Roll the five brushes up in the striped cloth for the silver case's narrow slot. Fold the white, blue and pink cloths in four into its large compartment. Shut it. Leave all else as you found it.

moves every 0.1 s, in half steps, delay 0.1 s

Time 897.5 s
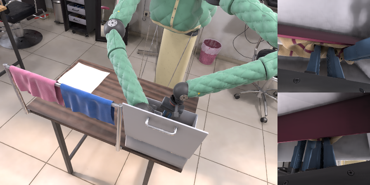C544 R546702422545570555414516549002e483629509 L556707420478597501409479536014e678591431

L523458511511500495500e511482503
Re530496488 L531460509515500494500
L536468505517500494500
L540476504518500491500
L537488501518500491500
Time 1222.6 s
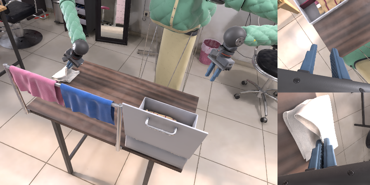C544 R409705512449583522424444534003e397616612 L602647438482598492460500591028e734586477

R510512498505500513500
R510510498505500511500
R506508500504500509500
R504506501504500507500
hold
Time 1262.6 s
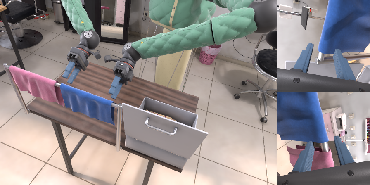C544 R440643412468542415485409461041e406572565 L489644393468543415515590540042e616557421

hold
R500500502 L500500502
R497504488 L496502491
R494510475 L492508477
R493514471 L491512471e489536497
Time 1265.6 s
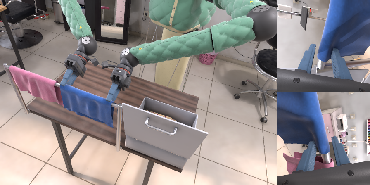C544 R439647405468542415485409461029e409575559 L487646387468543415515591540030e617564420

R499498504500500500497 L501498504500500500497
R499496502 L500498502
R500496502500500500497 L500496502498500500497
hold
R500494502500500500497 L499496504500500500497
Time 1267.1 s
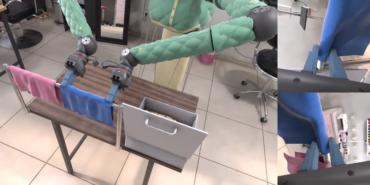C544 R439647405468542415485409460021e409575560 L487647387468543416515590540021e617564420

R501492504 L501492504
R501492506 L501492506
R501492506 L501492506
R502490508 L502492508
R502490510 L502492510
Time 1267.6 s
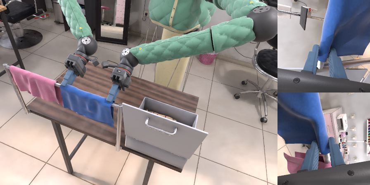C544 R439647405468542415485409461021e409575560 L487647387468543416515590540021e617564420

R502490510 L502492510
R502492508 L502492508498500500497
R501492506
R501494504500500500497 L499498504
R501496504e506504490 L500498506500500500497
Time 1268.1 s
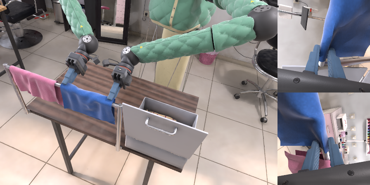C544 R440646407468542415485409461019e408574561 L488646389468542415515591540017e618564420

R501498504e506504490
R501496504498500500497e506506490 L501496506500500500497
Re506508490 Le482502501
R501496504498500500497 L501496504500500500497
hold
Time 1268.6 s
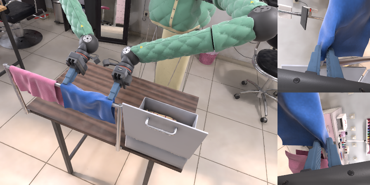C544 R440646407468542415485409461011e408573561 L488645389468542415514591540010e618564420

R499500502500500500497 L501500504500500498497
hold
R498498500500500500497
hold
hold
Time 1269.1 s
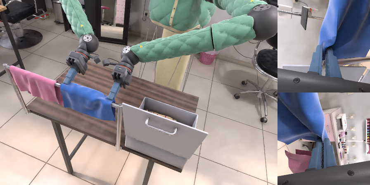C544 R440645408468542415485409461003e408573561 L488645390468542415515591540008e617564420

hold
hold
R498500500500500500507
hold
hold
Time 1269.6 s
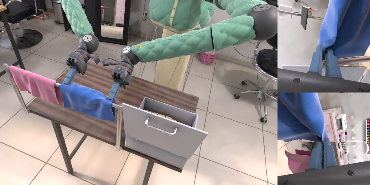C544 R440645408468542415485409461003e408573561 L488645390468542415515591540008e617564420

hold
hold
hold
hold
hold
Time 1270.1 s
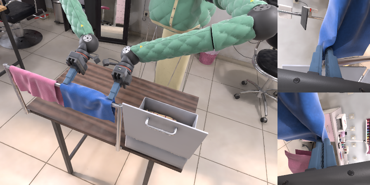C544 R440645408468542415485409461003e408573561 L488645390468542415515591540008e617564420

hold
hold
hold
hold
hold
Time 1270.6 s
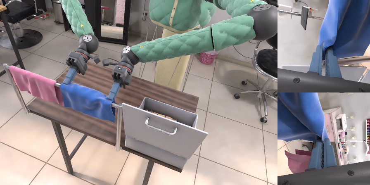C544 R440645408468542415485409461003e408573561 L488645390468542415515591540008e617564420

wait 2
R500500502 L500496502
L501496504
R501498504 L501496506
R502496508 L502494508
R502496508 L502492508
R502494510 L502492510
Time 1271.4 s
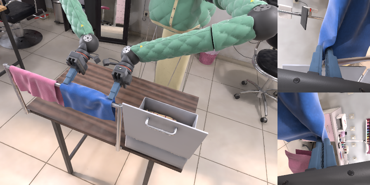C544 R440645408468542415485409461003e408573561 L488645390468543415515591540008e618564420

R502494510 L502494510
R502494510 L502494510
R502494508 L502494510
R502494508 L502494508
hold
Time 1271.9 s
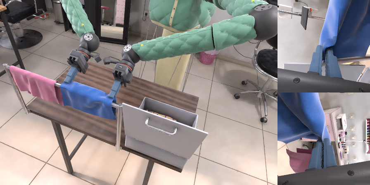C544 R441645409468542415485409461003e407573562 L489644392468542415515591540008e618563420

L501496504
hold
hold
hold
hold
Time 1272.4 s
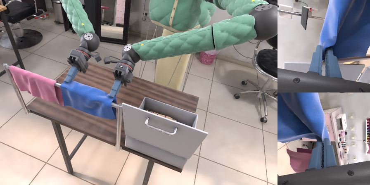C544 R441644410468542415485409461003e407573563 L489644392468542415515591540008e618563420

R499496504
R500496506 L501494504
hold
R501496504
hold
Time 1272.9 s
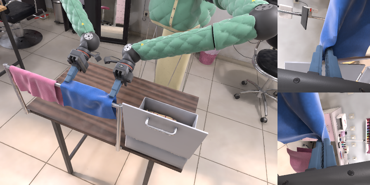C544 R441644410468542415485409461003e407573563 L489644392468542415515591540008e619563420

hold
hold
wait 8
L501498504500500500497
hold
hold
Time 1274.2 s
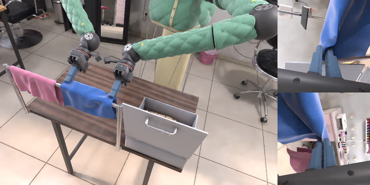C544 R441644410468542415485409461003e407573563 L489644392468542415515591540008e619563420

hold
hold
L499496502500500500497
hold
hold
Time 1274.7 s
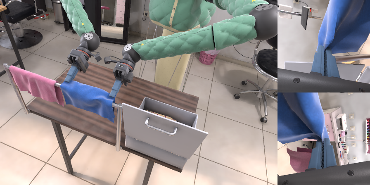C544 R441644410468542415485409461003e407573563 L489644392468543415515591540003e619563420

L500498502500500500505
hold
hold
hold
hold
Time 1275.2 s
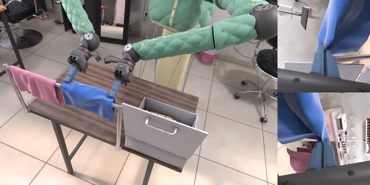C544 R441644410468542415485409461003e407573563 L489644392468543415515590540003e619563420

hold
hold
hold
hold
hold
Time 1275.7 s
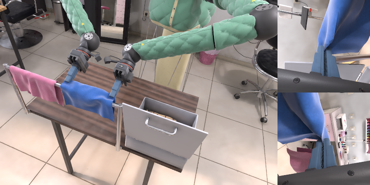C544 R441644410468542415485409461003e407573563 L489644392468543415515590540003e619563420

hold
hold
hold
hold
hold
hold
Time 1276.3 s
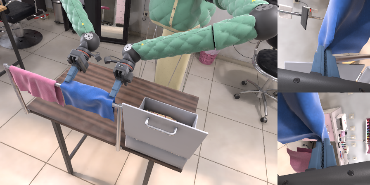C544 R441644410468542415485409461003e407573563 L489644392468543415515590540003e619563420

hold
R500492502504500499500 L500492502502500500500
R501486504507500496500 L500488502505500497500
R501480504511500495500 L500482502511500495500
R501478504513500495500 L501478504515500494500
R501470504517500494500 L501472504517500494500e495478503
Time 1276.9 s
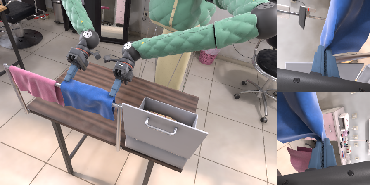C544 R441643410469546417483411457003e408568563 L489643392469547417517588544003e620561420

R501468506521500493500 L501468504519500493500
R501466506521500493500 L501466506521500493500
R503464505523500492500e528436474 L501464506523500492500
R501464506522500490500e530436474 L500464506522500490500
R500460506522500490500 L500464506522500490500
